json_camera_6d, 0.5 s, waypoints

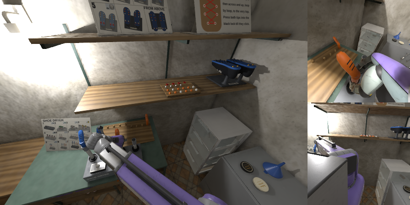R -255 282 748, -24 51 83, 94 -9 32, 39, tips 15 20 122, 24 75 123, 7 74 123, -9 31 78, -18 32 70. Base. Camera 922, 0 -80 -60
{"arm": {"position": [-0.255, 0.282, 0.748], "rotation": [-0.235, -0.858, 0.456, 0.942, -0.086, 0.324], "gripper": 0.039, "thumb": [0.015, 0.020, 0.122], "index": [0.024, 0.075, 0.123], "middle": [0.007, 0.074, 0.123], "ring": [-0.009, 0.031, 0.078], "little": [-0.018, 0.032, 0.070]}, "base": [0.000, 0.000, 0.000]}

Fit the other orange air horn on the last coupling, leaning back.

{"arm": {"position": [-0.209, 0.280, 0.724], "rotation": [-0.245, -0.855, 0.457, 0.944, -0.103, 0.313], "gripper": 0.045, "thumb": [0.015, 0.017, 0.122], "index": [0.024, 0.078, 0.123], "middle": [0.007, 0.077, 0.123], "ring": [-0.009, 0.031, 0.078], "little": [-0.018, 0.032, 0.070]}, "base": [0.000, 0.000, 0.000]}
